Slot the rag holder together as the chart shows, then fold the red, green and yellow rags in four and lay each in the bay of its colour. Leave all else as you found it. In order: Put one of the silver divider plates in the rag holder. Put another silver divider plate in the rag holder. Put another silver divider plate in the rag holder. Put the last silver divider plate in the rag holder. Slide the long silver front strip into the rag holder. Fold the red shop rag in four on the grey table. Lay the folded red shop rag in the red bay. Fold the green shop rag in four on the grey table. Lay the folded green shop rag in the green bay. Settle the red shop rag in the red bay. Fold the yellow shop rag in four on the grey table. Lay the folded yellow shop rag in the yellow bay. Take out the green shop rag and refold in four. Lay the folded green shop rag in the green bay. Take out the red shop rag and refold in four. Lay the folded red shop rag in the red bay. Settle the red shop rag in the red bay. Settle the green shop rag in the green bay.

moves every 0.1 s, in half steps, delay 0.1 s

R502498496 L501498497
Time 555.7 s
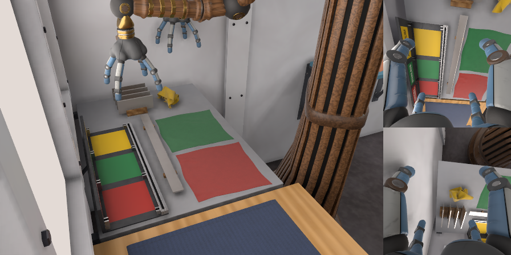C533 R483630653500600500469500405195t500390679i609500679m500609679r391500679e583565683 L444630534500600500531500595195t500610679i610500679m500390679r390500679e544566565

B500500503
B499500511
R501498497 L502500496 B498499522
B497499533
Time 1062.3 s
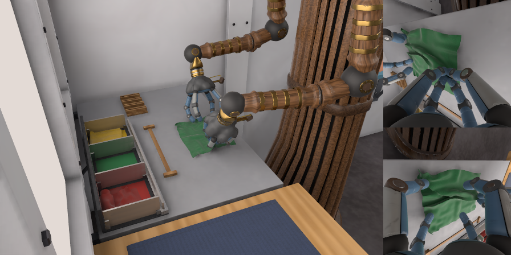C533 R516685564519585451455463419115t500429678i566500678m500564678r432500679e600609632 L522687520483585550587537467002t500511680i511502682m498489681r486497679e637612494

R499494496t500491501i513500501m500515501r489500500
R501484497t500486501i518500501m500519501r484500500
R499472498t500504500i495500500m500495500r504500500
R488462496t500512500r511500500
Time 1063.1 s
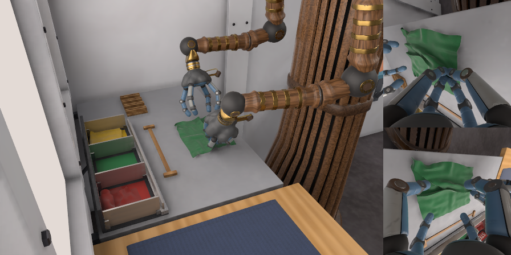C533 R509676562519585450455462419111t500435679i566500679m500566679r434500679e593611627 L522687520483585550587537467002t500511680i511502682m498489681r486497679e637612494

R479500497t500512500i488500500m500488500r512500500
R493502500t500512500i488500500m500487500r512500500
Rt500501500i498500500m500498500r502500500
Rt500504499i493500498m500492498r508500498
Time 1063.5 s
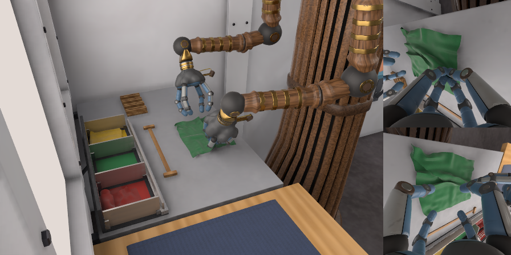C533 R504676561519584450455462419081t500450679i552500679m500551679r449500679e591612625 L522687520483585550587537467002t500511680i511502682m498489681r486497679e637612494

Rt500503500i497500500m500497500r503500500
Ri495500500m500495500r505500500
Ri497500501
Rt500503499i495500499m500494499r505500499
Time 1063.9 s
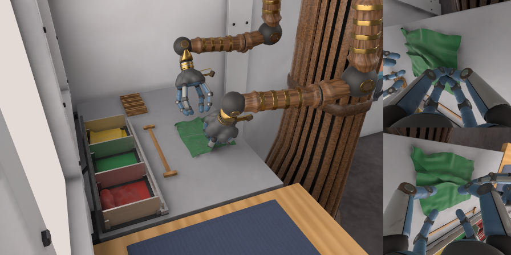C533 R504676561519585450455462419074t500453679i548500679m500547679r453500679e591612625 L522687520483585550587537467002t500511680i511502682m498489681r486497679e637612494

R507502507t500502500i497500500m500498500r502500500
R515508514500504500500t500503499i496500499m500496499r504500499
R524518520498506501500t500500501i500500501m500501501r500500501
R527530522498508501500
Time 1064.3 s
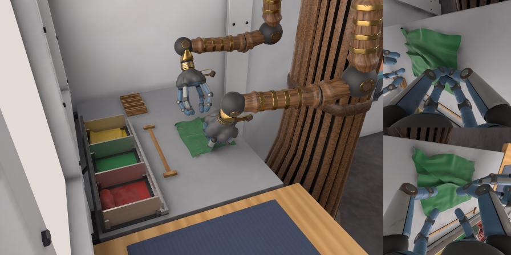C533 R506677563518584450453462420068t500456678i544500678m500543678r456500678e594611628 L522687520483585550587537467002t500511680i511502682m498489681r486497679e637612494

R521538517500506500500
R513544508
R504538502
R502528499t500503500i497500500m500497500r503500500
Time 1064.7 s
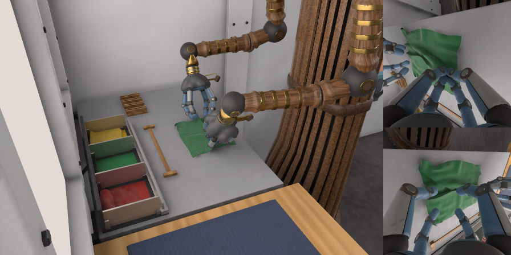C533 R510686567517584449451462422070t500455679i545500679m500545679r455500679e597610629 L522686520483585550587537467002t500511680i511502682m498489681r486497679e637612494

R500514500t500506500i494500500m500494500r506500500
R501504502t500506500
R502504503t500505500i494500500m500494500r506500500
R502502503t500505500i494500500m500494500r506500500
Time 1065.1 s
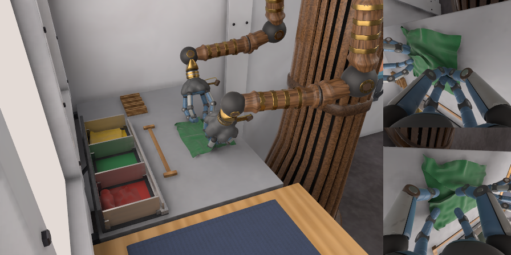C533 R509689567517584449451462421058t500462679i540500679m500540679r461500679e597610629 L522687520483585550587537467002t500511680i511502682m498489681r486497679e637612494

R501502504t500505500i494500500m500494500r505500500
R501502504t500504500i494500499m500494499r506500499
R501502504t500504500i494500499m500494499r506500499
R501502504t500504500i494500500m500494500r505500500
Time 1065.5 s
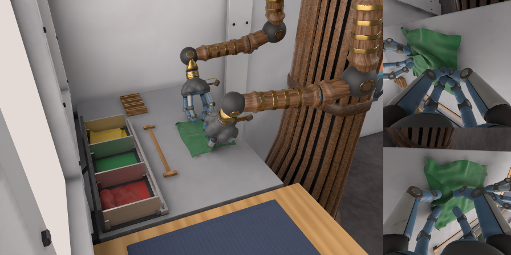C533 R509689568517584449451462421045t500468678i533500679m500533679r467500679e597610629 L522687520483585550587537467002t500511680i511502682m498489681r486497679e637612494

R501502504t500504500m500495500r504500500
R501502504t500504500i495500500m500495500r504500500
R501502504t500504501i494500500m500494500r505500500
R499502506t500504501i494500500m500495500
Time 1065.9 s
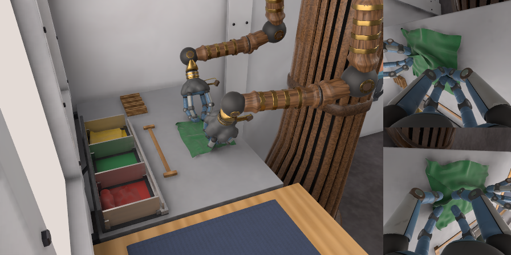C533 R509690569517584449451462421033t500474678i527500679m500527679r473500679e596610629 L522687520483585550587537467002t500511680i511502682m498489681r486497679e637612494

R499502506t500504501i495500500m500495500r504500501
R501502504t500504500i494500499m500494499r505500500
R501502504t500505500i494500500m500494500r505500500
R501504504t500505500i495500500m500495500r505499500
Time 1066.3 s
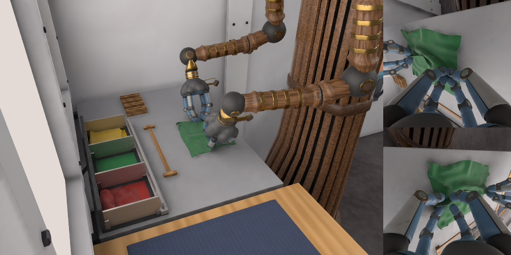C533 R509690570517584449451462421021t500480679i521500679m500521679r478501679e596610629 L522687520483585550587537467002t500511680i511502682m498489681r486497679e637612494

R501502504t500504500i495500500m500495500r505499500
R501502504t500504500i494500499m500494499r505499500
R501504504t500504500i494500500m500494500r505499500
Rt500504501i495500500m500495500r505499500
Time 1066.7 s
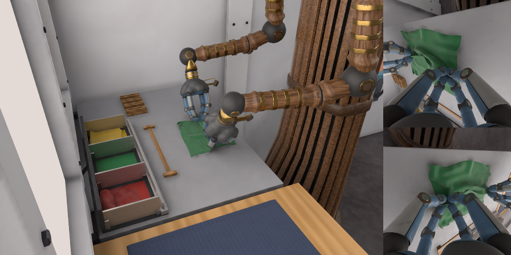C533 R508691571517584449451462422009t500486678i514500679m500514679r484501679e596611628 L522687520483585550587537467002t500511680i511502682m498489681r486497679e637612494

R501502502t500504501i495500500m500495500r505499500
Rt500505500i493500499m501493499r507498499
Rt500502499i492500500m501492499r502497499
Ri490501500m501490500r502497498
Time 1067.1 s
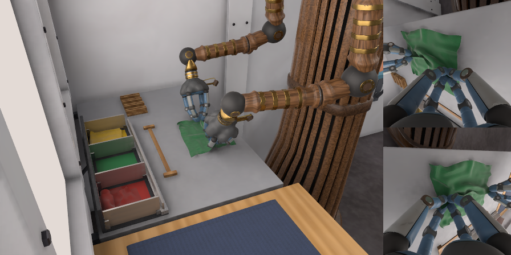C533 R508691571517584449451462422005t500489680i513499681m499513681r485503681e596611628 L522687520483585550587537467002t500511680i511502682m498489681r486497679e637612494

Rt500503498i489501498m501494497r505497498
Rt500507497i489501492m501489493r510497496
Rt500508497i488501491m502488491r512497495
Ri489501491
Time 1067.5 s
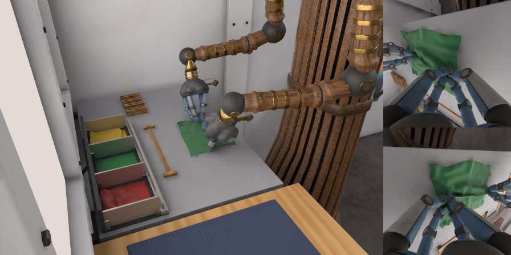C533 R508691571517584449451462421004t500489680i511499684m498512682r486503681e596611628 L522687520483585550587537467002t500511680i511502682m498489681r486497679e637612494

Ri488501492m502488493
Rt500511494i482501489m502483490r517496491
R502500499t500515491i476501485m502477486r523496487
R502498499500502500500m502477485
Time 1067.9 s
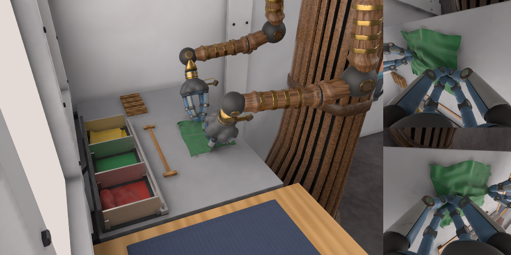C533 R508691571517584449451462421002t500490680i511499682m499511681r486504681e596611628 L522687520483585550587537467002t500511680i511502682m498489681r486497679e637612494

R503492498m501478486r522496487 L502500499500504500500
R505482497500504500500t500510494i483501490m501483490r517496491 L502500499500508500500
R505474497500506500500t500508496i486501492m501487493r513496493 L503498501500512500500
R502464496 L503482501
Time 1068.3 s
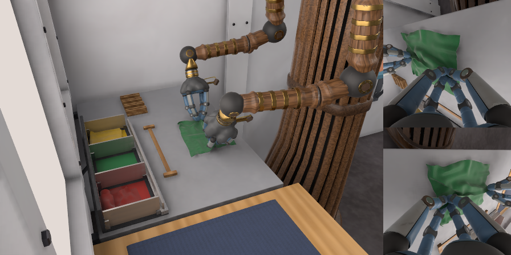C533 R508688571515585449448463423002t500489680i511499681m499511681r486504681e598610629 L522687520485585551585537462002t500511680i511502682m498489681r486497679e635613494

R501454497498502501500 L501464502500504500500
R502458499 L501462502
R503472498500500500500 L501472502t500491495i484498491m502515491r510503494
R502486499t500509495m501486492r514496492 L503486501t500492496i486498492m502513492r509503495
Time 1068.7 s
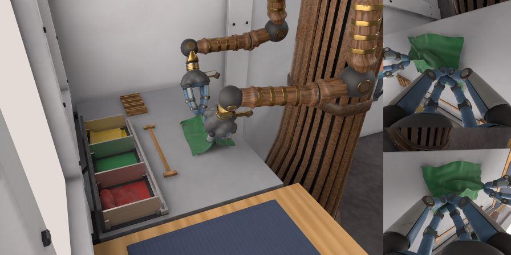C533 R508680570514584448448462424002t500489680i511498682m499511681r486504681e599610630 L522680520486585551584537461002t500511680i511502682m498489681r486497679e635613494

R502494499m501487493r513496493 L503496501
hold
hold
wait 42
R501486497503500501500 L500486500498500501500
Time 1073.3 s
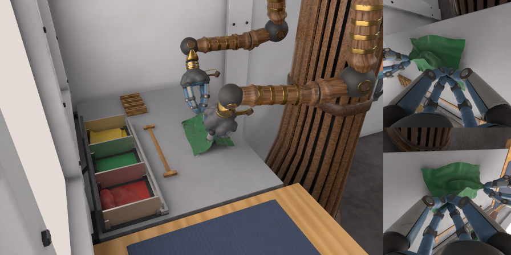C533 R508679570514584448448462424002t500489680i511498682m499511681r486504681e599610630 L522679520486585551584537461002t500510680i511502681m498488681r486497679e635613494

R501470494506500501500 L499470498496500501500
R499444488509500503500 L497444495491500497500
R500426483512502504500 L493426493486502497500
R509428477511512502500m501486492r514496492 L483428490483512500500t500492495i485499491m502515492r510503495
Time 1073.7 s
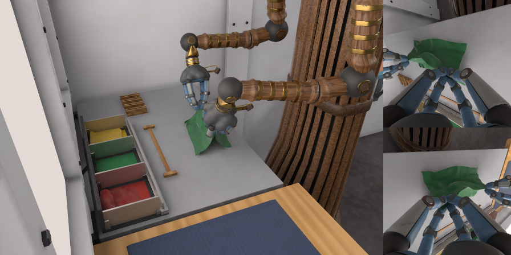C533 R508670569513587453448465422002t500489680i511498681m499511681r486504681e599610630 L521670519487587547584535459002t500510680i511501681m498488681r486497679e634613494

R517442476510524500500t500510494i483502490m501484491r516496491 L473442489481522501500t500490495i483499490m502517491r512503494
R523462477507530500500t500512493i481502489m501482489r518496490 L466462489482530502500t500489494i481498489m502518490r513503493
R524480479504534499500t500513493i480502488m502481489r520496489 L465478488485534503500t500488493i479498488m502520488r515503491
R526488482502534499500t500514492i478502486m502479487r521496488 L465486488486534505500t500487492i477498486m501522487r517503490
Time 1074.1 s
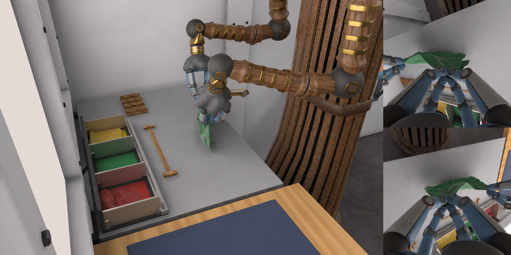C533 R511660564504591458435470430002t500489680i511498681m498511681r486504680e605608633 L515660516493593537575529441002t500510680i511502681m499489681r486497679e621614495

R526488482502534499500t500515491i476502485m502477486r523496487 L466488489485534506500t500486492i476498485m501523486r518503489
R527486479502534499500 L466488489485534506500
R527488479502534499500 L466486489485534506500m502523486
R525490480502534499500 L467488491485534506500
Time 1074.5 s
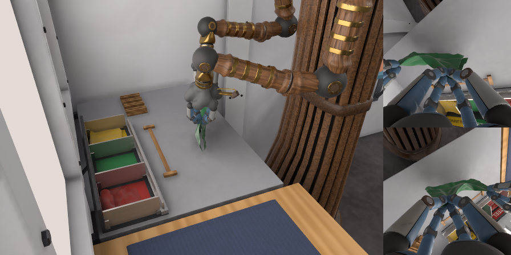C533 R516657560494591460418472449001t500489680i511498681m499510681r486504681e614605634 L507658514498596528556525421002t500510680i511502681m498489681r486497679e609613496

R525490480502534499500 L468490493485534506500
R523494477501532494500 L470494499484534509500
R521498474500532493500 L475498505485532510500
R518502473499532491500 L480502509485532510500
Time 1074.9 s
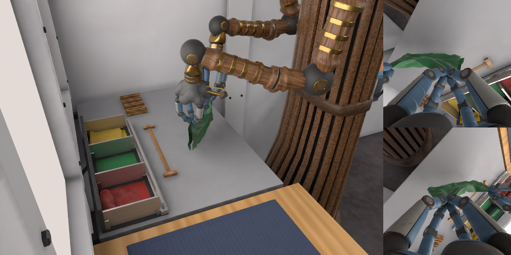C533 R520656555487592464407476472001t500489680i511498681m499510681r486504681e619603633 L500656512499598517532517407001t500510680i511501681m498489681r486497679e602612498

R520502472499532488500 L481504511483532511500
R519504470498530487500 L480504514485532513500
R517504469498530487500 L480504514486532512500
R516504470498532487500 L482504512486532512500
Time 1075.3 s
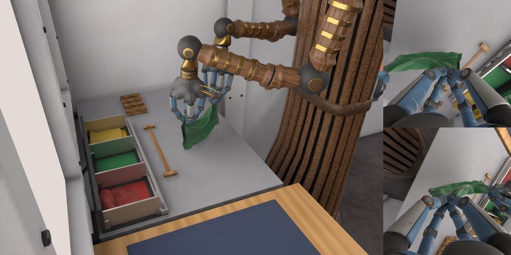C533 R524657549487593466401484495001t500489680i511498681m499511681r486504680e620604629 L495658514494600507507507400001t500510680i511501681m498489681r486497679e600612499

R517504472497532488500 L483506514483532511500
R519504470497530488500 L483506514485532513500
R519504470498530487500 L483504514485532513500
R517504472498530487500e491504484 L482506512486532512500
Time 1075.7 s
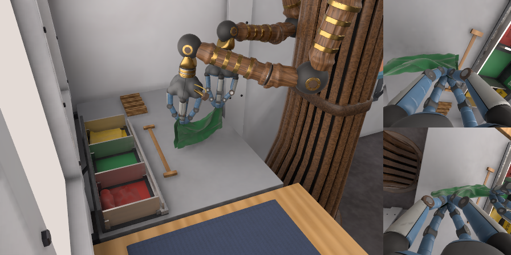C533 R527658542488594468402494519002t500489680i511498681m499511681r487504680e620604624 L490659517486599498482495402001t500510680i511501681m498489681r486497679e600612500

R515508475497530488500 L480510516486530512500
R504524499496524491500 L478524532490524510500
R493544532494516492500 L477542552492518506500
R482558558490506492500t500514493i479502488m501480488r520496489 L474556569
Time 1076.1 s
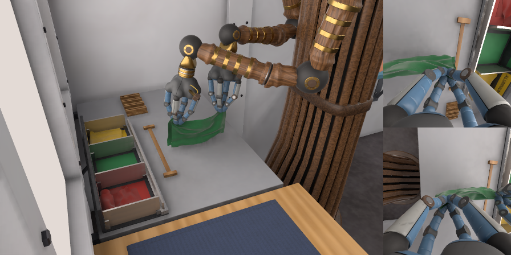C533 R529662540490594469408503539002t500489680i511498681m499511681r487504680e622604622 L485663522479597493462485409001t500510680i511501681m498489681r486497679e598611502

R476566575488500493500t500512493i481502489m501482489r518496490 L471564578496502498500
R471566585488498493500t500514492i479502487m501480488r520496488 L470564584493498493500
R469564586488498493500t500513493i481501489m501482489r518496490 L468560585490498490500e417470552
R474556579491498494500t500514492i479501487m501480488r520496488 L470552581491498487500
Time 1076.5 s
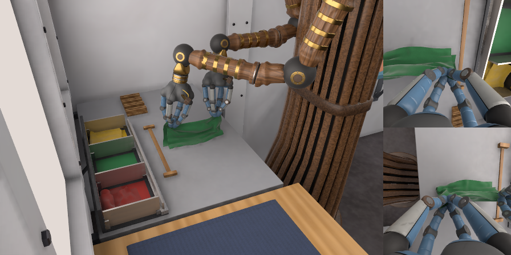C533 R523677557495592461408512539002t500489680i511499681m499511681r486504681e622603623 L478678539483598487460481410001t500510680i511501681m498489681r486497679e584606510

R477548569491498494500t500516491i476501486m501477486r523496487 L473544574490498485500
R480540562493498493500 L477536562488498489500
R482534556495500493500 L480530555487498492500
R488524542498500494500i476501485 L486522543489500495500
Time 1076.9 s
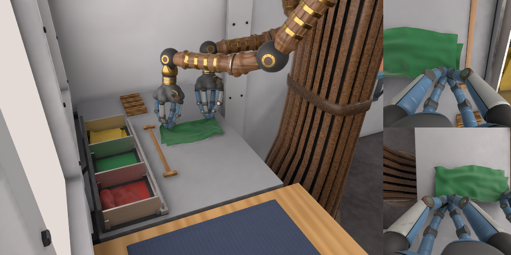C533 R518687571501589454409519536002t500489680i511499681m499511681r486504681e617606622 L472688554493597477459477412001t500510680i511501681m498489681r486497679e564595523

R493516529t500513493i481501489m501481489r518496490 L491510530493500497500
R497508514t500511494i483501490m501483491r516496491 L497504514
Rt500509495i486501492m501487493r513496493 L502500503500500500500t500487492i478499486m502521487r516503490
R503498498502500499500 L503500498t500491495i483499491m502516491r511503494
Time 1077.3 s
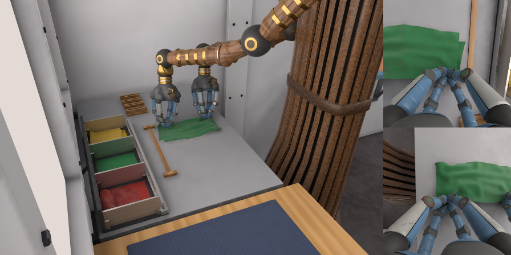C533 R516690577503589454409522536002t500489680i511498681m499511681r486504681e615606622 L470691559496596472459473413001t500510680i511501681m498489681r486497679e558589528

Lt500490494i483499490r512503493
Lt500489494i481499489m502519489r514503492
Lt500487493i479499487m502521488r516503491
Lt500486492i477499486m502522486r518503490
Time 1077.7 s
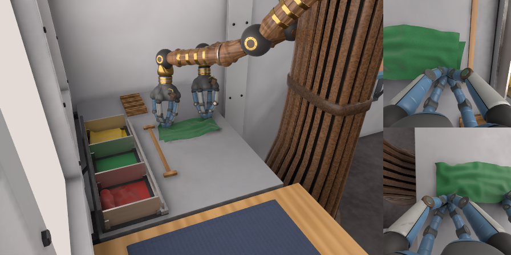C533 R516690577503589454409522536002t500489681i511498681m499511681r486503681e615606622 L470691559496596473459473413002t500510680i511501681m498489681r486497679e558589528

Rt500509495i487502492r513497493 Lr517503490
Rt500503497i494502495m501495495r506497495 Lt500494495i488499491m502512491r510503494
Rt500493498i506502497m501506497r497497497 Lt500506498i504499497m502497496r498503498
Rt500491498i513502500m501514500r492497498 Lt500512500i514499500m502487499r491503500
Rt500488500i512502499m501512499r491497499 Lt500512500i512498499m502488499r490502501
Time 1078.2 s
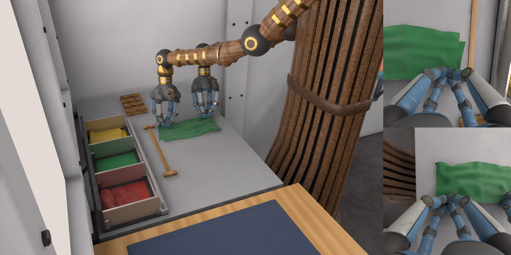C533 R516690577503589454409522536008t500486679i513499679m499513679r485502679e615606622 L470691559496596473459473413006t500513678i513501679m499487678r485499678e558589528

Lt500509501i510499500m501489501
Rt500497500i503500499m500502499r497500500 Lt500503500i503499499m500496500r497500501
Rr499500501
R501496502t500497500i504500500m500504500r496500500 L502496499t500503500i504500500m500496500r496500500
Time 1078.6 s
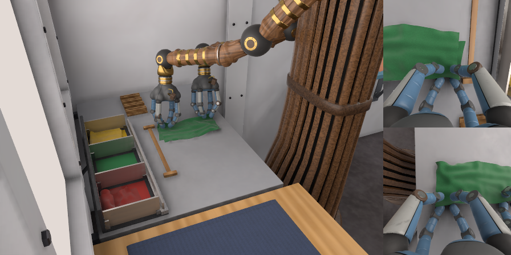C533 R516690577503589454409522536027t500477679i523500679m500523679r477500678e615606622 L470691559496596473459473413028t500524679i523500679m500476679r477500679e558589528

R500490507499498503500t500491500i509500500m500509500r491500500 L500488500501496502500t500509500i509500500m500491500r491500500
R500478517499494506500t500486500i514500500m500515500r486500500 L497476502501492502500t500514500i515500500m500486500r485500500
R497460531500488507500t500483500i517500500m500517500r482500500 L495460503502488503500t500517500i518500500m500483500r482500500
R493452536501482509500t500482500i519500500m500519500r481500500 L497452502505482504500t500518500i519500500m500481500r481500500
